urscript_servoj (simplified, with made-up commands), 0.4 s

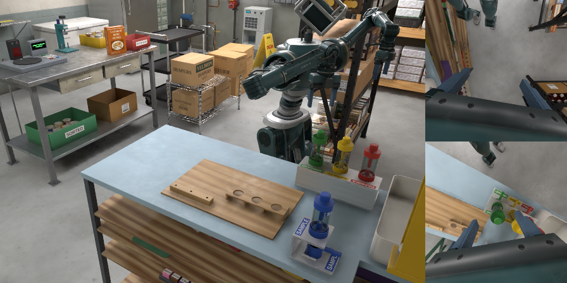R joints 99 73 -66 128 113 -113 96, 307 -295 341, 1 -1 -100, 59 81 0, 80. L joints -15 124 40 129 -51 85 -126, 304 246 351, 0 0 -100, -1 100 0, 110. Torso joints 483. Base. Camera 963 -1516 861, -64 61 -47, 69 73 1
right: servoj([1.7284, 1.2778, -1.1543, 2.2394, 1.9637, -1.9790, 1.6828])
right: rq_move(69)
left: servoj([-0.2588, 2.1672, 0.7002, 2.2471, -0.8959, 1.4778, -2.1979])
left: rq_move(0)
set_torso([0.483])
set_base([0.000, 0.000, 0.0000])

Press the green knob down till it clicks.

right: servoj([1.6989, 1.2772, -1.1223, 2.2453, 1.9656, -1.9839, 1.6906])
left: servoj([-0.2603, 2.1654, 0.6980, 2.2503, -0.9000, 1.4746, -2.1969])
set_torso([0.485])
